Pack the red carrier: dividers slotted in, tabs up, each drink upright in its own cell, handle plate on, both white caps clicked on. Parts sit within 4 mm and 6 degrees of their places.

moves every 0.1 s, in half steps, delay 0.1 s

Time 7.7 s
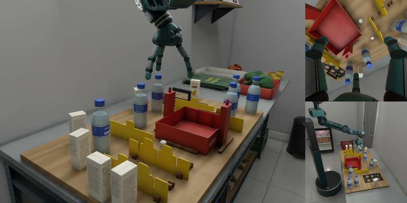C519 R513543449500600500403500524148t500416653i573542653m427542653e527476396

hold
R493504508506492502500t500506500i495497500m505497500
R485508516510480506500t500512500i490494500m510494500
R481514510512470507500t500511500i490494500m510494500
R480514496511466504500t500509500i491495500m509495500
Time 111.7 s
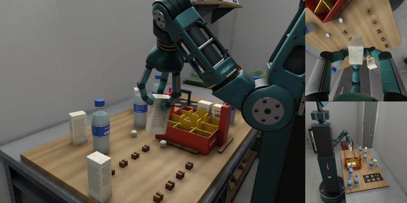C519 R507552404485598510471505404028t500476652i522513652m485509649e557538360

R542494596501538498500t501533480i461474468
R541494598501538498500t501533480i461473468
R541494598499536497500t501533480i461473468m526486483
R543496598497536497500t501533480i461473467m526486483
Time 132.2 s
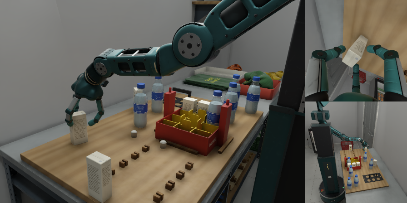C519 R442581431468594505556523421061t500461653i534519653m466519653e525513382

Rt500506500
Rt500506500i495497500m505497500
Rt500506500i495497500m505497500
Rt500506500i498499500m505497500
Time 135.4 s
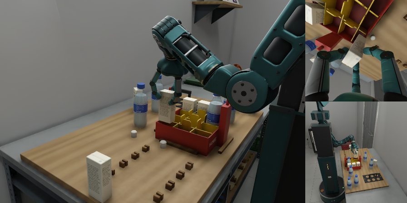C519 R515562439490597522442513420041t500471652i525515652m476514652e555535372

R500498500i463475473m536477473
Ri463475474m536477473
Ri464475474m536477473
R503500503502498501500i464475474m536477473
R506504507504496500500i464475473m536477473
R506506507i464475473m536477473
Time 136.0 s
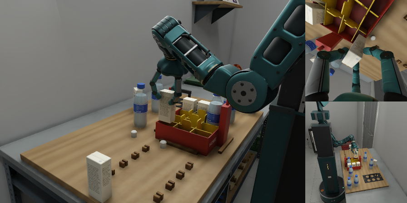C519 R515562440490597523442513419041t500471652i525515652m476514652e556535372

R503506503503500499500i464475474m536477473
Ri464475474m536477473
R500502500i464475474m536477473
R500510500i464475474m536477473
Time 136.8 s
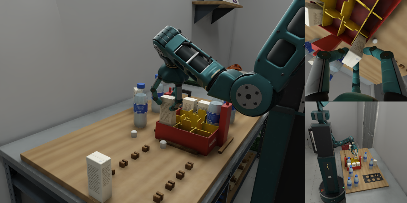C519 R516569441491596525443515419041t500471652i525515652m476514652e558536370

R502552501i464474474m535476473
R503534499t500533482i464474473m535476473
R503514499i464474473m535476473
R500502500i464474473m535476473
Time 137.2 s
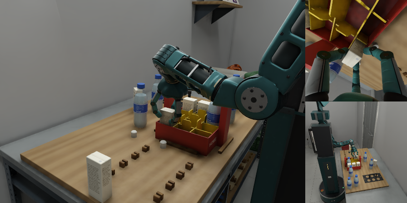C519 R516580441491596525443515419041t500471652i525515652m476514652e560537368

Ri464474473m535476473
R500502500i464474473m535476473
Ri464474473m535476473
Ri464474473m535476473
Rt500518493i480485490m520487490
Rt500499500i499500500m501500500
Ri501500500m499501500
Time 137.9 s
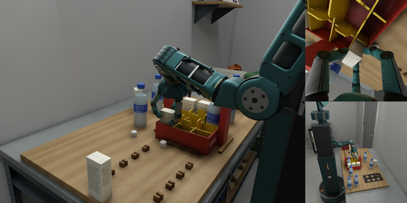C519 R516580441490596525443515419041t500470652i525515652m476514652e560537368

Rt500499500i502501500m498501500
Rt500500499i502501500m497502500
Rt500499500i503502500m497502500
Rt500493500i508505500m490506500
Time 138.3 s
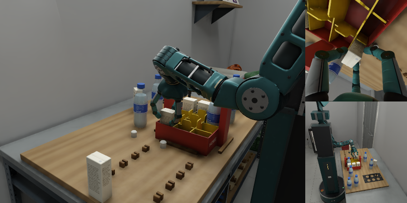C519 R516581441491596525443515419047t500467652i528516652m473515652e560537368

Rt500491500
R500500500t500494500i505503500m494504500
Rt500499500
R500488500
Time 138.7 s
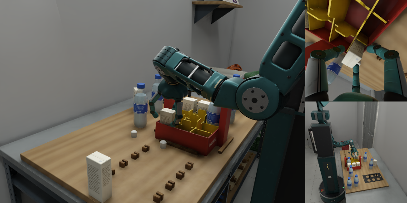C519 R516581441491596525443515419064t500459652i534520652m465520652e560537368

R500466500
R495446492500498500500
R486434475500496500500
R473446453498492499500
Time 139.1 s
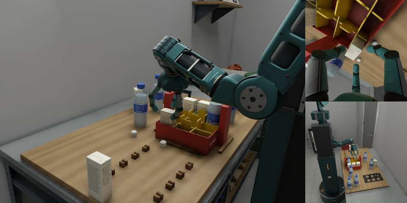C519 R515570438490596525444515419063t500460652i535520652m465520652e559537368

R459472428496488499500
R452494415496484499500
R449500411496484500500
R448500413496484500500
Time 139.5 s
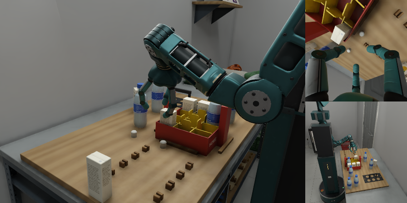C519 R505567421488597522453514413063t500460652i535520652m465520652e557538363

R448498413496482499500
R450498414496482499500
R450498414496482500500
R449500411496482500500
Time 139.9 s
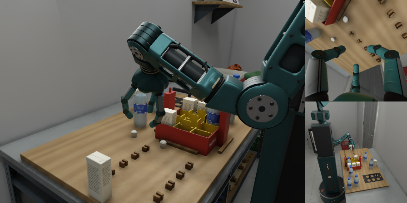C519 R494566402486597518465512407063t500460652i535520652m465520652e554537357

R449500411496482499500
R448498413494482498500
R448498413494482498500
R450498414496482499500
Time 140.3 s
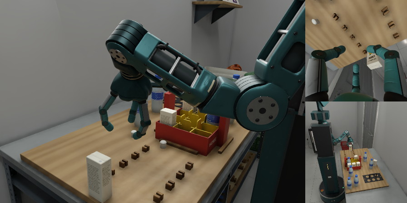C519 R483566382486598514478510403063t500460652i535520652m465520652e548536352

R453500417496484499500
R459504430496486499500
R470512450498490499500
R484514470
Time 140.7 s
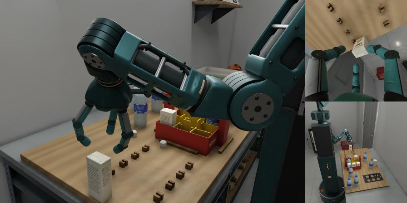C519 R474567367486598511488509401063t500460652i535520652m465520652e543533347

R492508488
R497502497498498499500
hold
hold
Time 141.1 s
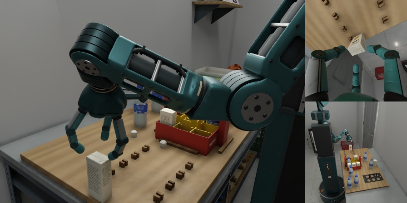C519 R473568366486599510489509401063t500460652i535520652m465520652e542533346

R502528501t500502500i498499500m502499500
R502556501t500503500i496498500m504498500
R501558503t500514497i482490495m518490495
R499542502501500503500t500502500i498499500m502499500
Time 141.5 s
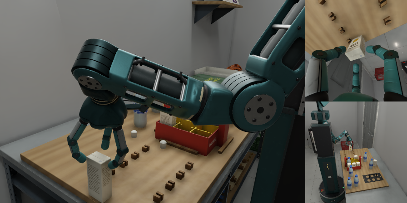C519 R473577366486599510489509401052t500465652i529517652m471517651e544534347

R500522500t500509498i489493497m511494497
Rt500495502i507504503m493504503
Ri505503502m495503502
Ri507504502m493504502
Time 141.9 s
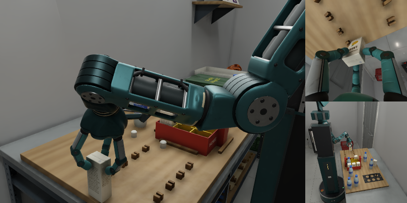C519 R473580366485598510489509401048t500467652i528516652m472516652e545534347

R500500500t500502500i498499500m502499500
Rt500505500i495497500
hold
Rt500504500i496498500m504498500
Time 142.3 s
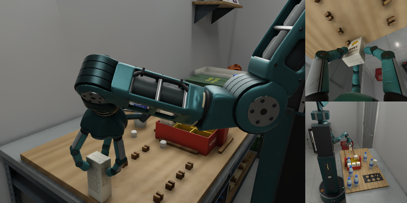C519 R473580366485598510489509401044t500469652i526515653m473515652e545534347

Rt500505500i495497500m504498500
Rm504498500
Rt500505500i499500500m504498500
Rt500505498i492496497m507496498
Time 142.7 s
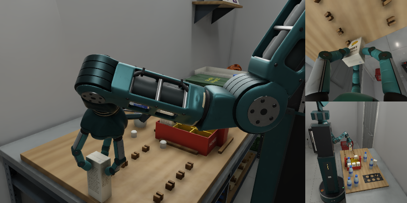C519 R473580366485598510489509401037t500473653i523513653m476514653e545534347

Rt500518492i477486487m522487488
Rt500524488i469482481m530483482
R500496500i473485483
R500480500i480489488
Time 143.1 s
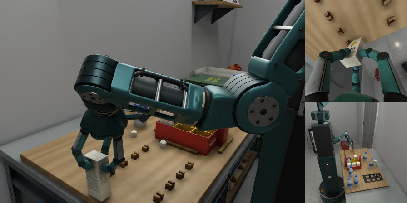C519 R473580366486598510489509401028t500475652i514508649m478513652e545534347

R504462506i483490489m528483482
R522452526500498500500m528483482
R544450547500496500500t500524487i481489488m530481480
R562456567500496500500t500527485i477487485m533479477
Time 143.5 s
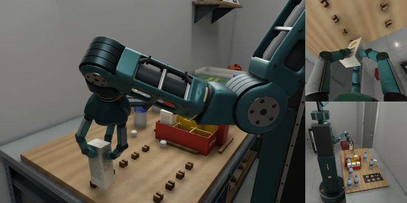C519 R477571371485598510491509401028t500475651i514508649m478513652e548535349

R569466576500496500500t500530483i474485482m536477473
R571472577t500531482i473484480m537476470
R571472577502498501500m537476470
R571470577m537476470
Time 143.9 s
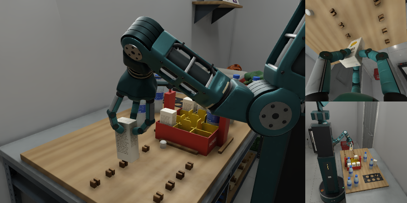C519 R493564388484598510493509401027t500476651i514508649m478513651e558539354

R569470576m537475471
R569472576502502501500i474485481m536475470
R570472579502504501500t499531482m536475470
R570470579t499531482m536474470
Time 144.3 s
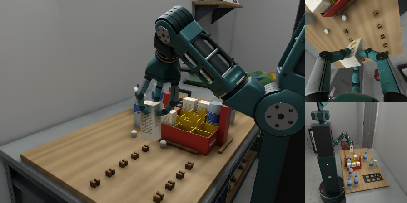C519 R508558405484598510492509401027t500476651i514508649m478513651e564540357

R569470576502502501500t499531482m536474470
R569470576502504501500t499531482i474485482m536474470
R569472576t499531481m536474469
R567484576t499531481i475486482m536474469
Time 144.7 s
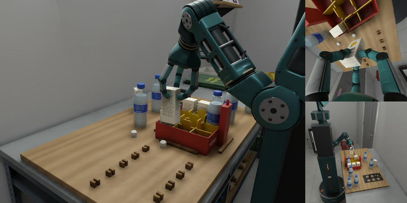C519 R523551422483598511490509401027t500476651i514508649m478513651e566540363

R563502570t499532481m536473469
R542524546t499532481i475486483m536473469
R518536520t499532481m536473468
R506528502t499531481i476486483m536473468
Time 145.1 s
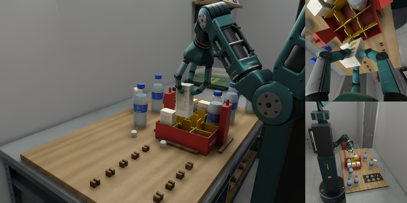C519 R532556433483598510490509401027t500476651i514508649m478513651e570540365

R501510498t499531481i476487484m536473468
Rt499531481m536473468
Rt499531481m536473468
R500498500502500501500t499531482i477487485m536472469
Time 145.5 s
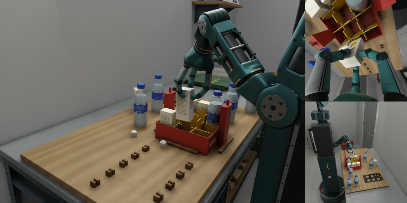C519 R532557432484598511490509401027t500476651i514508649m478513651e571540364

Rt499531481i477487485m536472468
Rt499531481m536472468
Rt499531482i478488486m535472469
Rt499531482i478488486m535472469
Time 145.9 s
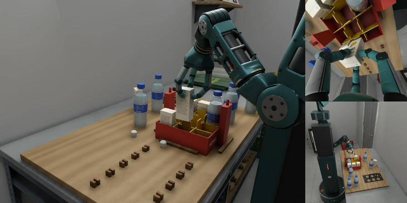C519 R532557432483598512490510401027t500476651i514508649m478513651e571540364

R503502499501500503500t499531481m535472468
R507506494503498508500t499531481i478488487m535472468
R507518492505496508500t499531481i479488487m535472468
R505536493t499531482m535472469
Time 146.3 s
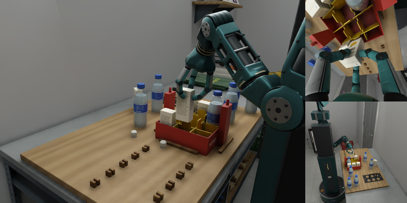C519 R533559432479597513491512401027t500476651i514508650m478512651e574541360

R501546496t499531482i479489487m535472469
R500544500t499531482m535471469
R499546502t499531482i480489488m535471469
R502556501t499531481i480489488m534471468
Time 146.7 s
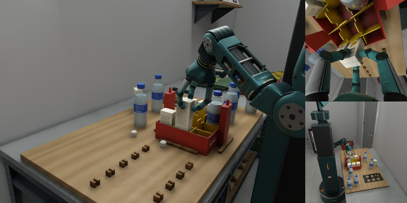C519 R533569431479597514492512401027t500476651i514508650m478512651e577542355

R502558501t499531481i480489488m534471468
R502550501t499531482i480489489m534471469
R502534501t499531482i481490489m534471469
R500516500t499531481i481490489m534471469
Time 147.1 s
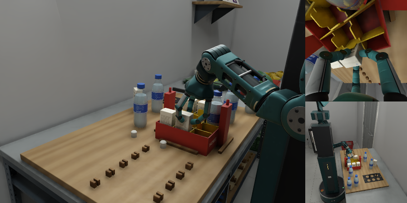C519 R533580432479597514491512401027t500476651i515508650m478512651e579542353

Rt499531481i481490489m534471469
Rt498531482m534471469
Rt498531482i482490490m534470469
Rt498531482i482491490m534470469
Rt498531481i482491490m534470468
Rt499517492i491495496m520485488
Rt500500501i499500500m501500500
Rt500499500i501500500m499500500
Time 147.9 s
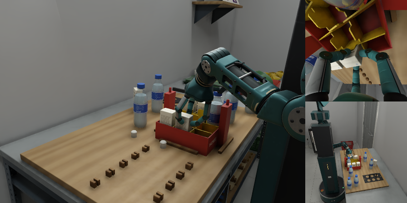C519 R533580432479597514491513401028t500475651i515508650m478513651e579542352

Rt500499500i501501500m499500500
R501504498t500499499i502501500m499500500
Rt500498499i503502500m499501499
Rt500491500i512507501m493504500
